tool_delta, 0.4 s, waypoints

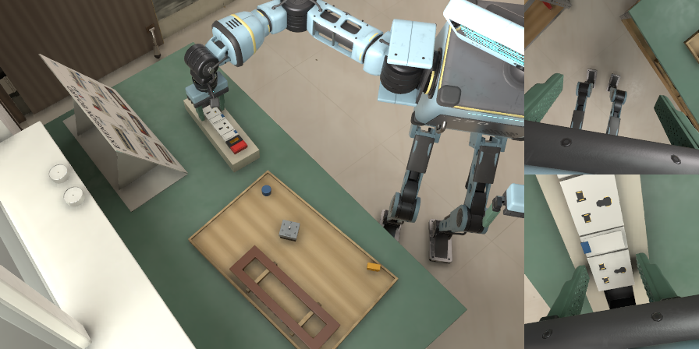R -201 1142 929, -1 100 1, -83 0 -56, 58. L 487 944 441, 0 100 0, -97 0 23, 110. Base. Camera 1204, -4 85 52, 100 4 0

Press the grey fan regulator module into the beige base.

R527502462500500497500 L500500500 B500500500
